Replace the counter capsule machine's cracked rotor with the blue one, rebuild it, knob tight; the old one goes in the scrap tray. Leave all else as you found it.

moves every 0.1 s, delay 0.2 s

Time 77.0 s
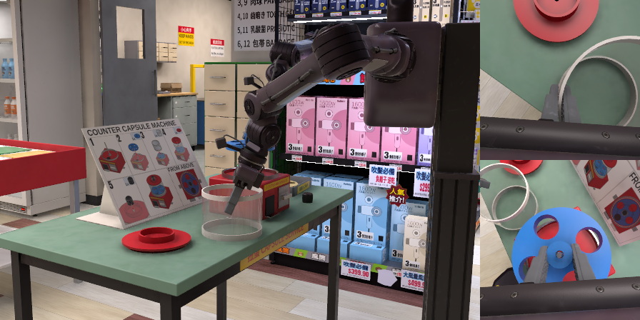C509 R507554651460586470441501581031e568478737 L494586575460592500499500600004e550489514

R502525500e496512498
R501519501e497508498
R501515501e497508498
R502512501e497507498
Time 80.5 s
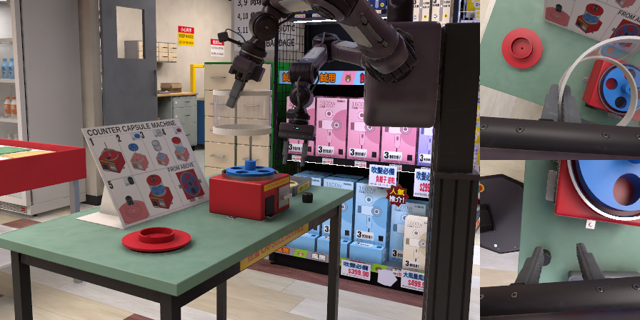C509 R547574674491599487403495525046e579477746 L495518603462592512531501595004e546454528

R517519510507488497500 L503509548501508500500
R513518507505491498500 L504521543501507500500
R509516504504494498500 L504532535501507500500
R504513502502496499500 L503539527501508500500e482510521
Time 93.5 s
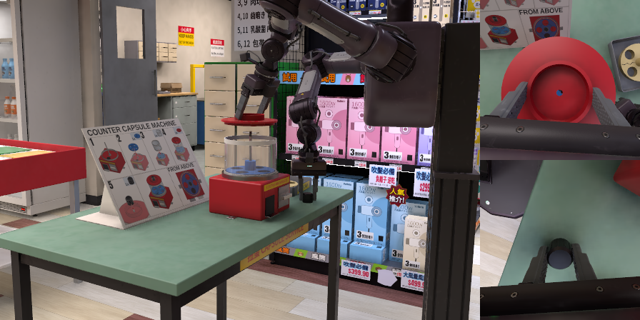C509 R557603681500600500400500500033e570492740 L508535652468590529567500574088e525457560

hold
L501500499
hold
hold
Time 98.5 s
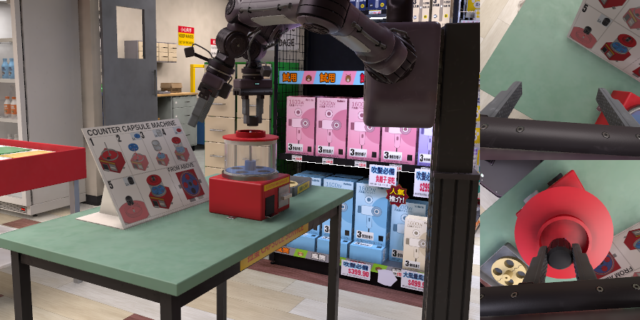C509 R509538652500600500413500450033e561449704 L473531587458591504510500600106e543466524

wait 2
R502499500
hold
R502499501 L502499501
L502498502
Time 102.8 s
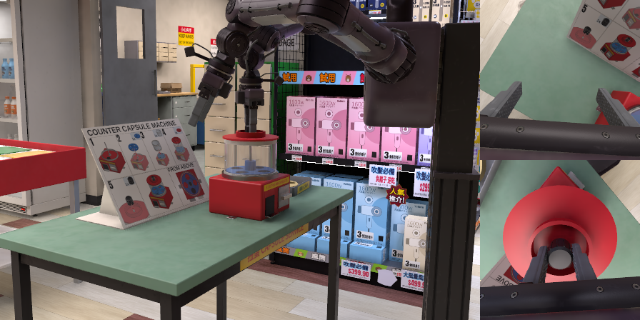C509 R509544652500600500512500401033e558455705 L473531587458591504510500600106e543466524

hold
R502499500500501500500
hold
R502500500500500500510
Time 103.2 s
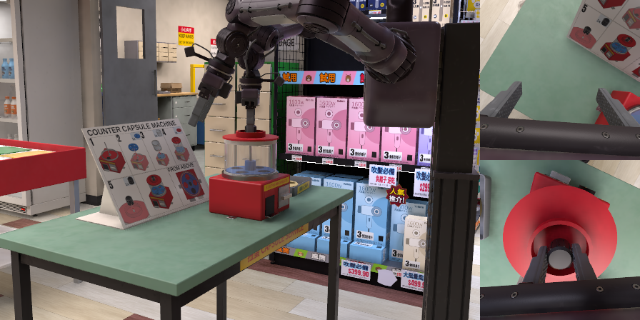C509 R509544652500600500491500400033e557457706 L473531588458591504510500600106e543466524

hold
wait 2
R501499501500496500500
R501499502500477500500e502492495
R501499501500456500500
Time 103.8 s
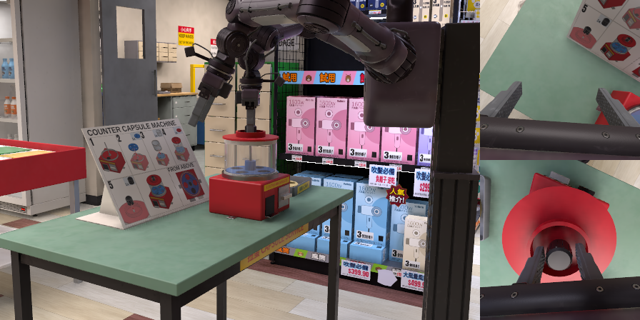C509 R509545651500600500492500400043e557457706 L473531587458591504510500600106e543466524

R502499501500447500500
R502499501500447500500e505488492
R501499501500447500500
R501499501500446500500e506487490
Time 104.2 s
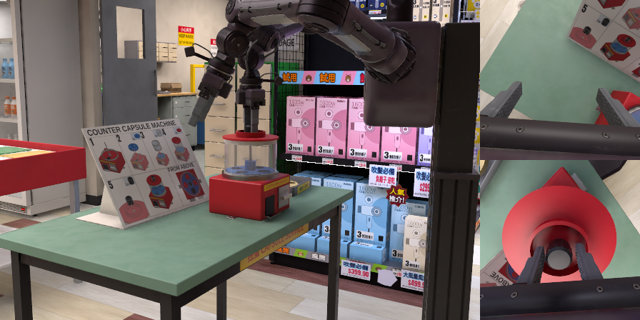C509 R509544652500600501555500416043e559451703 L473531587458591504510500600106e543466524

R501499501500446500500
R502499501500446500500
R502500501499446500500e506488489
R501499500499447500500
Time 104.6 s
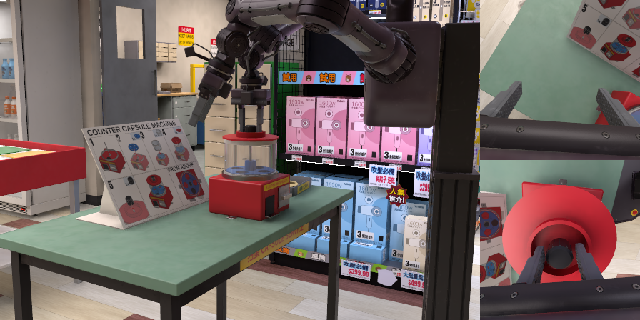C509 R509544652500600501597500474043e561447700 L473531587458591504510500600106e543466524

R501499501500447500500
R502499501500446500500e507489485
R502499500500446500500
R501499501500447501500e503495492
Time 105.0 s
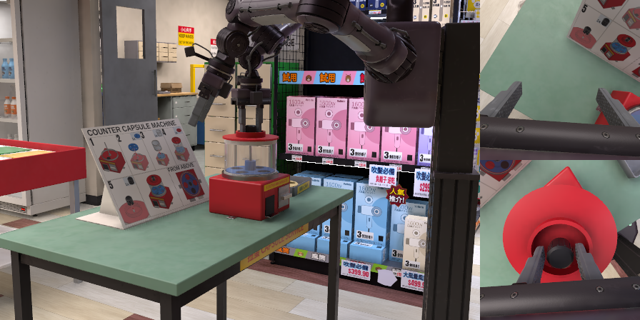C509 R509545652501600501578499563043e566440694 L473531587458591504510500600106e543466524

R501499501499447500500e499501499
R501499501499446500500e498503500
R501500501500446500500e499501498
R501499501500446500500e499500497
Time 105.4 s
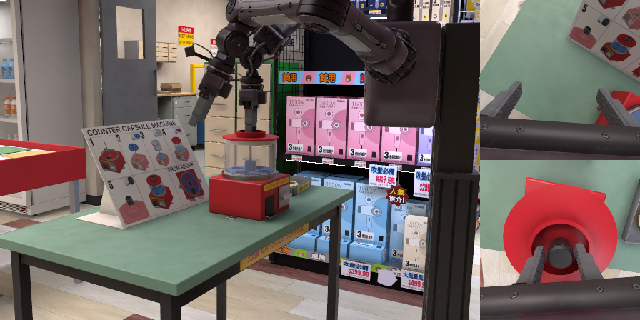C509 R509544652500600500506500600043e567438692 L473531587458591504510500600106e543466524

R502499500500447500500e498501499
R502500500500447500500e498502499
R501500501500446500500e498503500
R501499501500446500500e499502499
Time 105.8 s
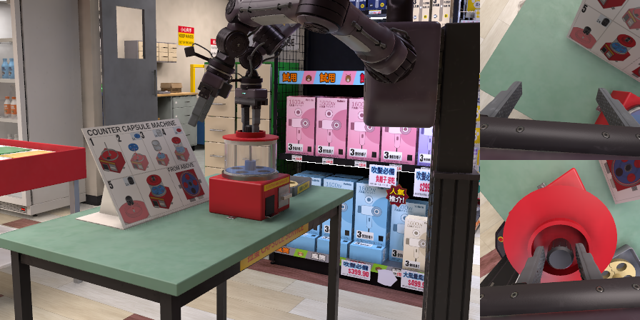C509 R509544651500600501430500572043e567438692 L473531587458591504510500600106e543466524

R501499501500446500500e499501498
R502499501500446500500e498501498
R502499501500447500500e498501499
R502500500500448500483
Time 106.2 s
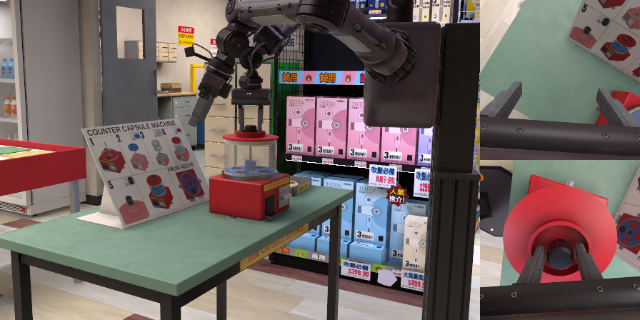C509 R509544652500600501400500496043e567438692 L473531587458591504510500600106e543466524

R501500501500455500500
R501499501500464500500
R502499501500480500500
R502499500
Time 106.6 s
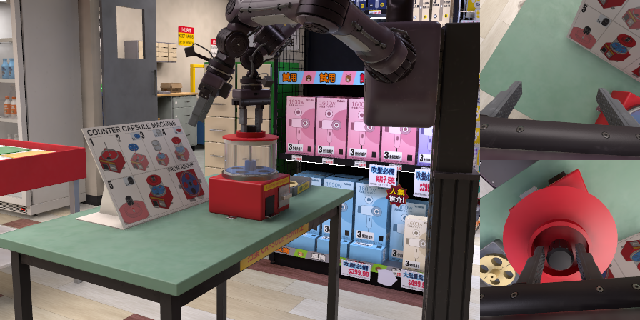C509 R509544652500600501429500430036e569436689 L473531587458591504510500600106e543466524

R502499500500499499500
R502499500500500500492
hold
hold
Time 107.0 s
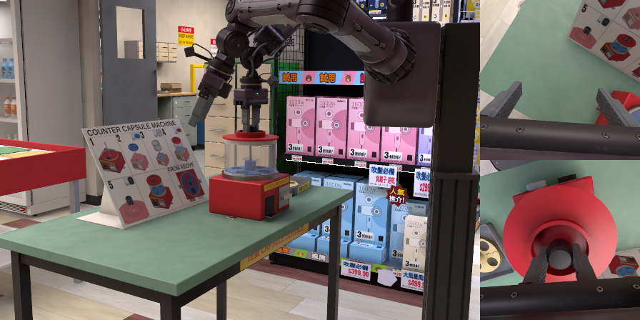C509 R509544652500600500437500422033e569435688 L473531588458591504510500600106e543466524

R502499500500523500500
R502499500500546500500
R502499500499554500500
R502499500499555500500
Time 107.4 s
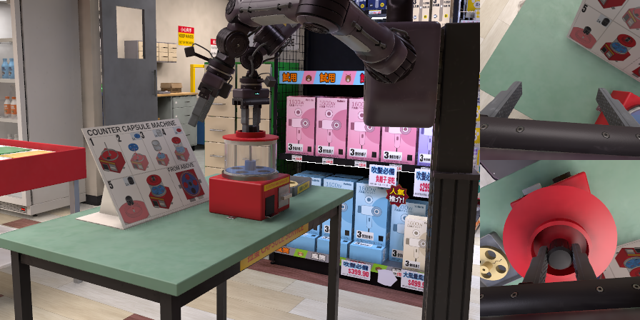C509 R509544652500600501415500448033e568437691 L473531587458591504510500600106e543466524

R502499500500555500500
R502499500500555500500
R502499500499555500500
R502499500500554501500
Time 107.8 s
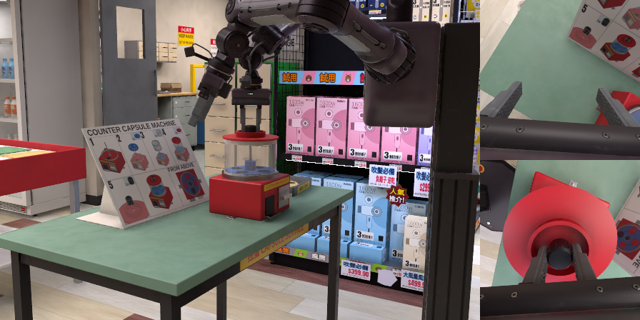C509 R509544652500600501404500529033e564443697 L473531588458591504510500600106e543466524

R502499500500554501500
R502499500500555501500
R502499500500555501500
R502499500500554501500
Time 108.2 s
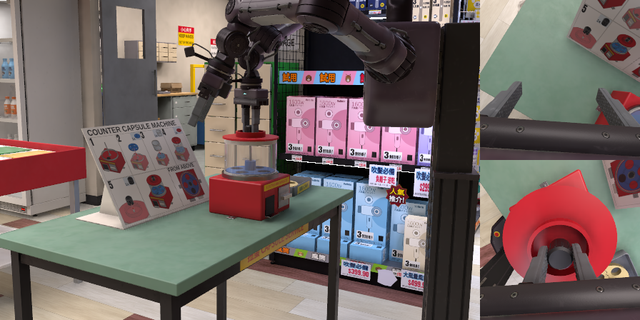C509 R509544652500600500457500590033e560449702 L473531588458591504510500600106e543466524

R502499500500554500500
R502499500500555500500e496507501
R502499500500555501500e499501498
R502499500500554500500e499500497
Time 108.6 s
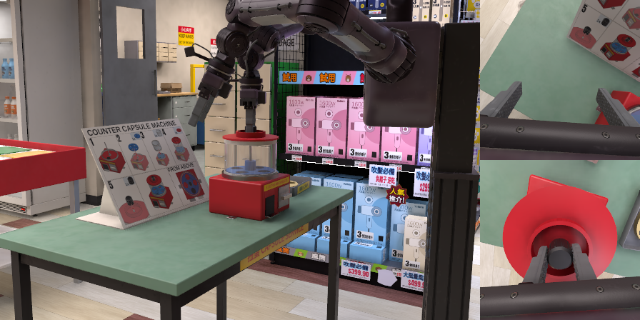C509 R509544652500600500538500592033e558454705 L473531588458591504510500600106e543466524

R502499500500553500500e498502497
R502499500500554500500e499501497
R502499500500554500500e499500496
R502499500500553500500e498502498
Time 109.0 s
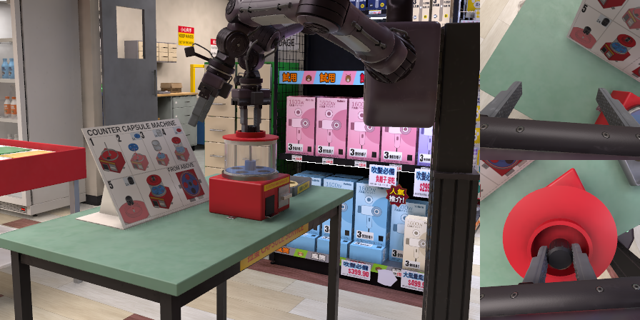C509 R509545652500600500594500533033e558454705 L473531588458591504510500600106e543466524

R502499500500554500500e498502498
R502499500500554500500e498503498
R502499500500554500500e499500497
R502499500500554500510e498501498
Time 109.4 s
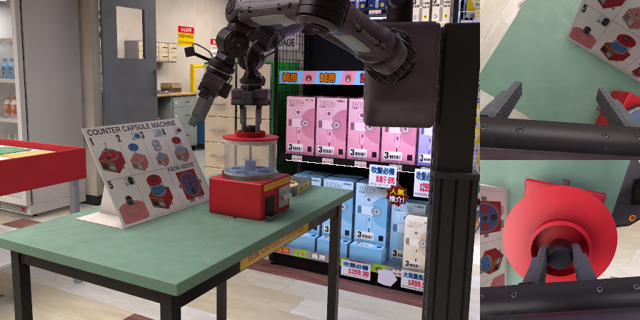C509 R509545652500600500588500453033e558454705 L473531588458591504510500600106e543466524

R502499500500550500500e499501498
R502499500500543500500
R502499500500525500500
R502499500500508500500
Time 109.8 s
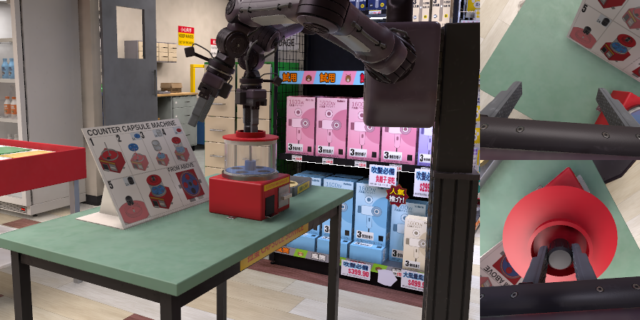C509 R509545652500600500532500405033e558455705 L473531587458591504510500600106e543466524

hold
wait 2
R501499501
hold
hold
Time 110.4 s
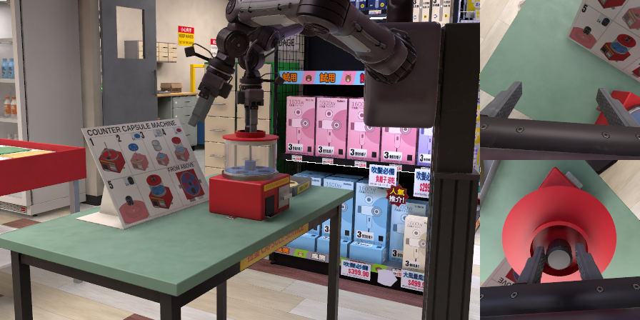C509 R509544652500600500525500403043e558455705 L473531587458591504510500600106e543466524

R502499501500477500500e502493494
R502499501500454500500
R501499501500447500500
R501500501500446500500e505487490
R501500501500446500500
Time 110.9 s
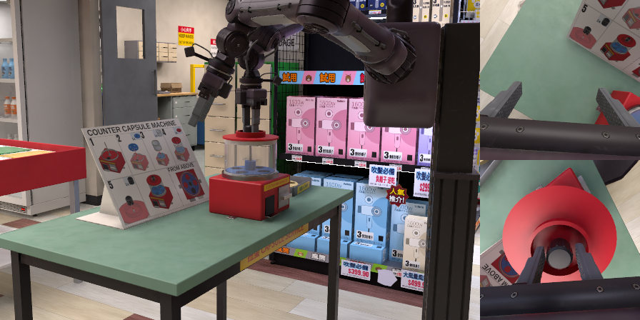C509 R509544652500600500565500424043e559452703 L473531587458591504510500600106e543466524

R502499501500446500500
R502499501500446500500e506487489
R501499501500446500500
R501499501499446500500
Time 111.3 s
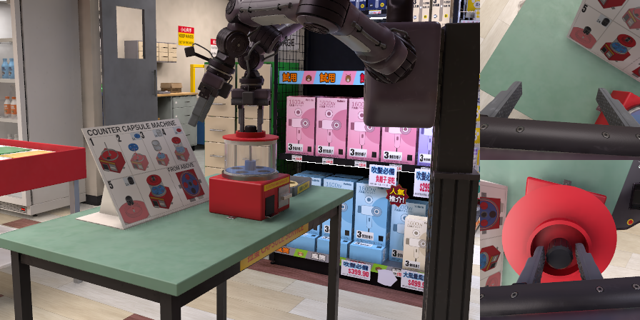C509 R509544652500600501600500498043e562445699 L473531587458591504510500600106e543466524

R502499501499447500500e507489487
R501499501500447501500
R501499500500446501500
R502499500500446500500e502496492
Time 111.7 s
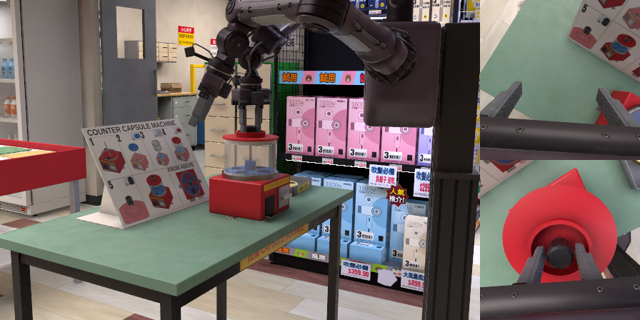C509 R509544652500600501569499572043e566439694 L473531587458591504510500600106e543466524

R502500501500447500500e499501497
R501500501500446500500e498502499
R501499501500446500500e498503500
R501499501500447500500e498502499
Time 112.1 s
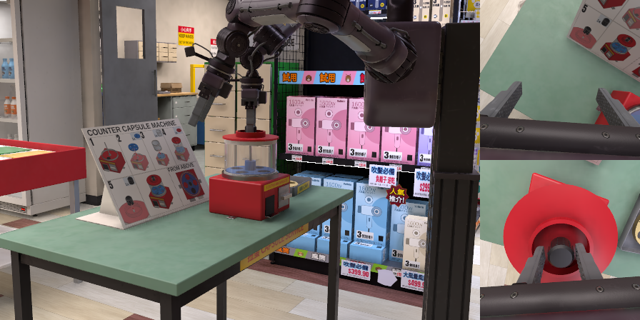C509 R509545652500600501493499600043e567438692 L473531587458591504510500600106e543466524

R502499501500446500500e499501498
R502499500500446500500e498501498
R501499500500446500500e498502498
R501500501500446500500e499501497
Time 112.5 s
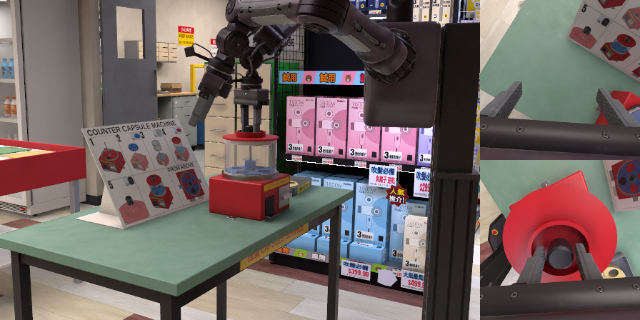C509 R509544652500600501421499562043e567438692 L473531587458591504510500600106e543466524

R502500501500447499500e498502499
R502499501500446499500e497502499
R501499501500447500483e498502499
R501499501500450500500
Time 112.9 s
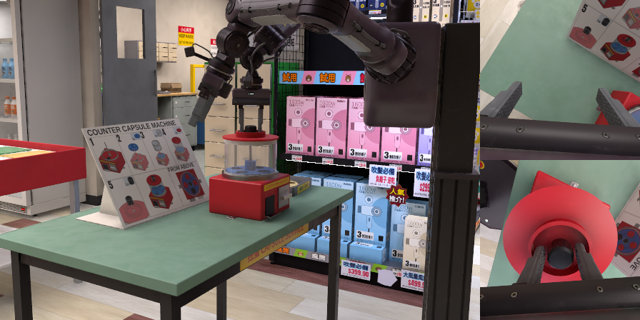C509 R509544652500600501401500483043e567438692 L473531587458591504510500600106e543466524

R502499500500456500500
R502499500500473500500
hold
R501500501
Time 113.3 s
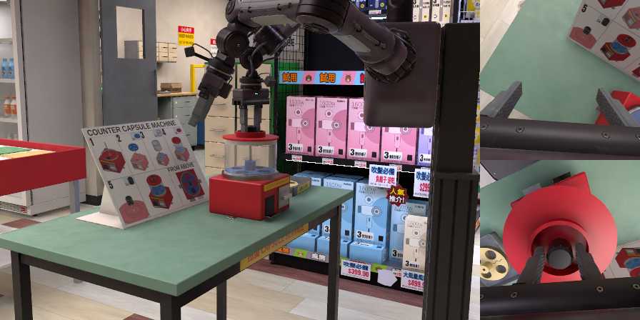C509 R509544651500600501436500423043e569436689 L473531587458591504510500600106e543466524

hold
hold
hold
R501500501499523500500
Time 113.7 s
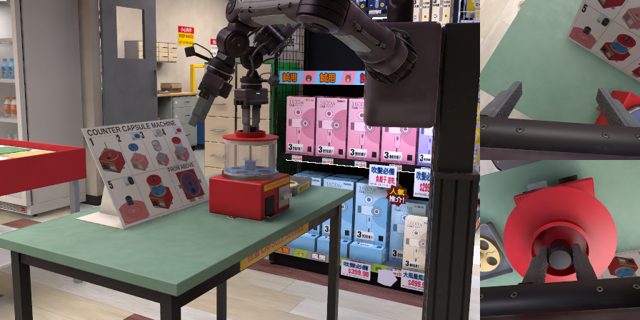C509 R509544652500600501438501421033e569436689 L473531587458591504510500600106e543466524

R501500501499546500500
R501500501500553500500
R501500501500554501500
R501500501500554501500 L502499501
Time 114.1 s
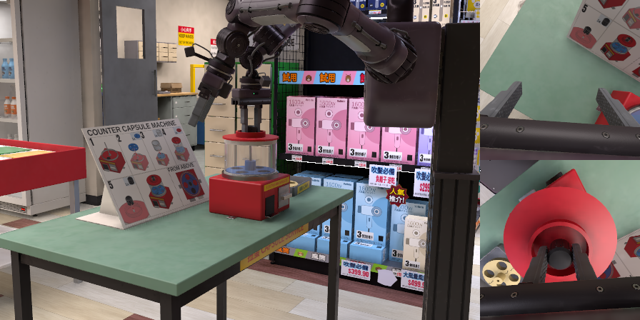C509 R509544651500600501406501466033e566439693 L473531587458591504510500600106e543466524

R502500502500554501500
R502500502500554501500
R502500501500554501500
R503500501500554501500
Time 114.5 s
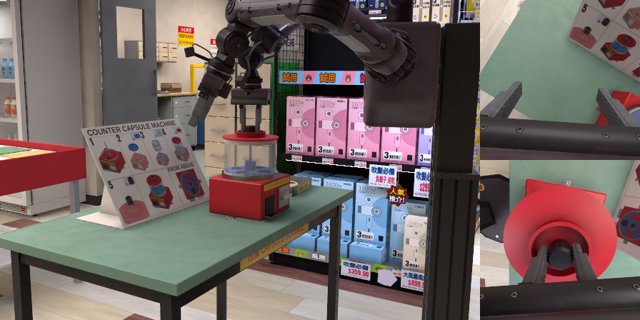C509 R508544651500600500412500547033e563445699 L473531587458591504510500600106e543466524

R503500501500554501500
R503500501500554500500
R503500501500554500500e493513503
R504500500500554500500
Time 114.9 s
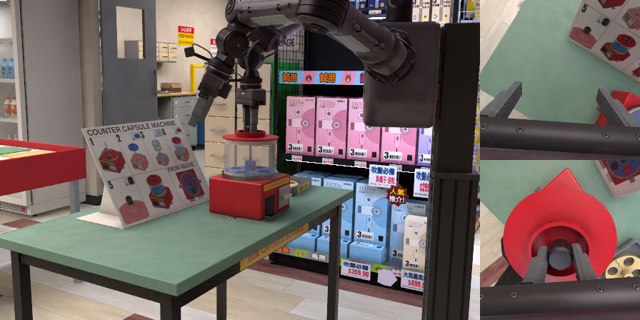C509 R508544652500600500476500597033e559452704 L473531588458591504510500600106e543466524

R504500500500553500500e496506499
R504500500500553500500e498501497
R504500500500553500500e498501496
R503500499500553500500e498501496
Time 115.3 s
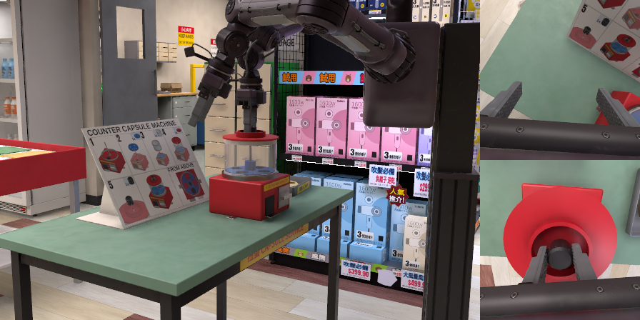C509 R508544652500600500547500588033e558454705 L473531588458591504510500600106e543466524

R503499499500554500500e498502497
R503499499500554500500e498502497
R503499499500553500500e498502497
R502499499500553500500e499500496
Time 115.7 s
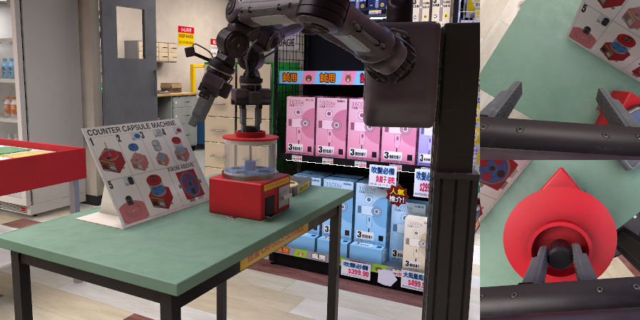C509 R509544652500600500599500514033e558454705 L473531588458591504510500600106e543466524

R502499499500553500500e498501496
R502499499500553500500e498501497
R501499499500553500510e498501497
R501499499500551500500e499499496
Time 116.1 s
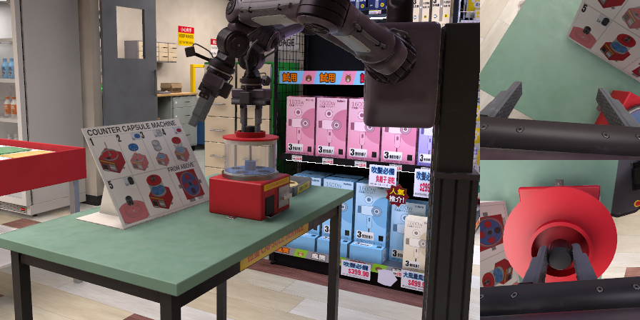C509 R509544652500600500578500437033e558454705 L473531588458591504510500600106e543466524

R501499499500546500500e499500497
R501499499500528500500
hold
hold
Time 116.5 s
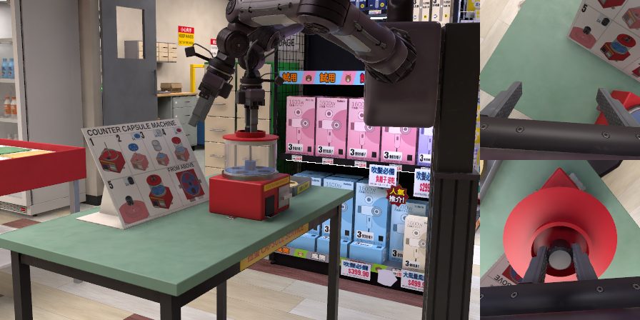C509 R509544652500600500525500403043e558454705 L473531587458591504510500600106e543466524

hold
hold
hold
hold
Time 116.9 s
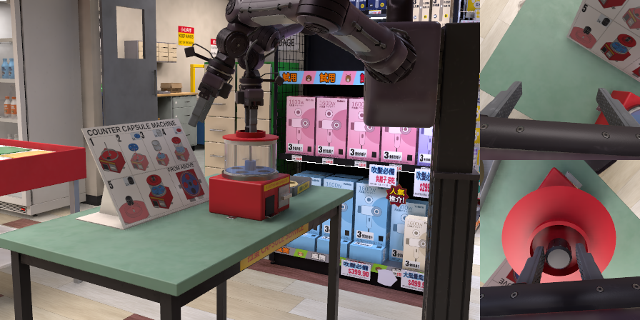C509 R509544651500600500524500403043e558454705 L473531587458591504510500600106e543466524

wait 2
R501499501500477500500
R501499501500454500500e504489492
R502499500500447500500
R502499500500447500500e506487491
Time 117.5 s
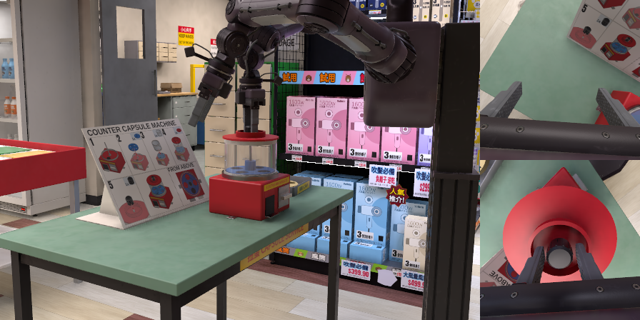C509 R509544652501600501556500417043e559452703 L473531588458591504510500600106e543466524

R501500501499446500500
R501499501499446500500e506487490
R501499501500447500500
R502499501500446500500
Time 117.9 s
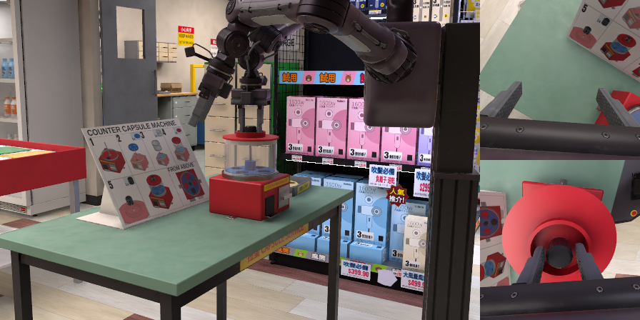C509 R509544652500600500599500486043e562446700 L473531588458591504510500600106e543466524

R502499500500446500500e507489487
R501499501500447501500
R502499501499446500500
R501499501499446500500
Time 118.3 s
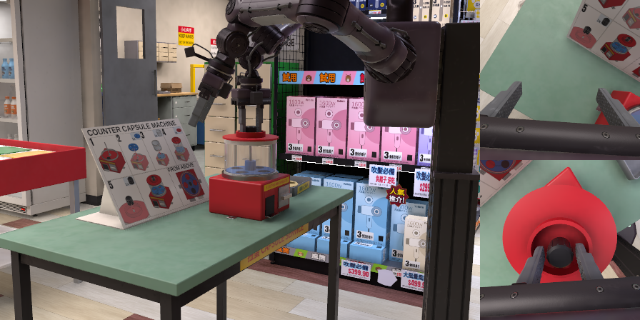C509 R509544652500600501577499564043e565440695 L473531587458591504510500600106e543466524

R501500501500447500500e501498494
R502500500500447500500e498501498
R501499500500446500500e499501498
R501499501500446500500e499501498
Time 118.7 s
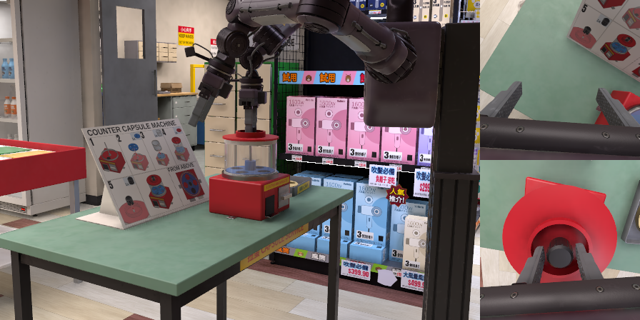C509 R509545652500600500505500600043e567438692 L473531588458591504510500600106e543466524

R501499501500446500500e499502499
R502499501499446500500e499501498
R502499501499446500500e498501499
R501500501500446500500e497502499
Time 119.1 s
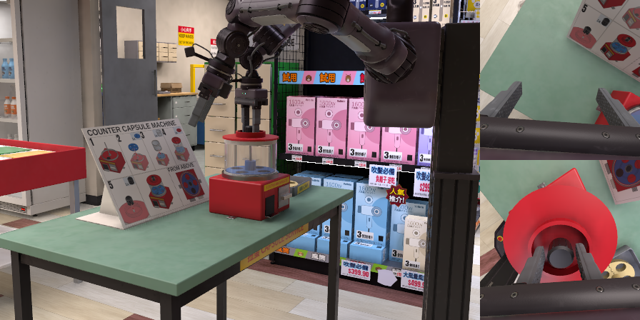C509 R509544652500600500429500571043e567438692 L473531587458591504510500600106e543466524

R501500500500447500500e497503499
R501499500500447500500e498502499
R502499501500446500500e499501497
R502499501500446500483e500500496
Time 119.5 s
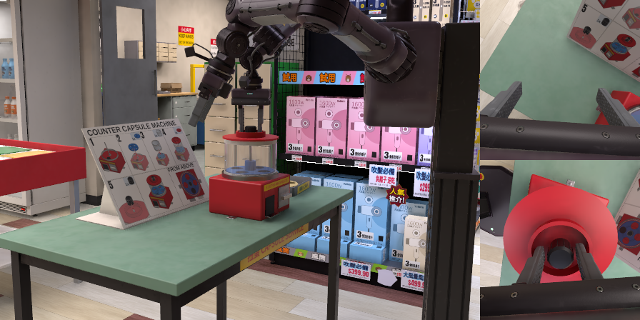C509 R509544652500600500400500495043e567438692 L473531588458591504510500600106e543466524

R502499501500448500500
R501500501500454500500
R501500500500472500500
hold
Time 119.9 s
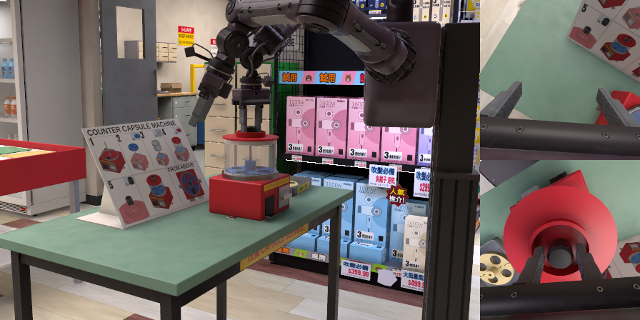C509 R509544652500600501433500426039e569436689 L473531588458591504510500600106e543466524

hold
hold
R502499500500500500492
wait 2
R502499500499523500500
R502499500499547500500
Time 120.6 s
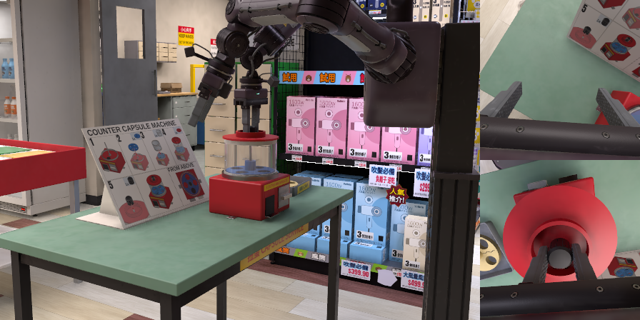C509 R509544652500600501439500421033e569435688 L473531588458591504510500600106e543466524

R502499500500554500500
R502499500500554500500
R502499500500554500500
R502499500500554501500
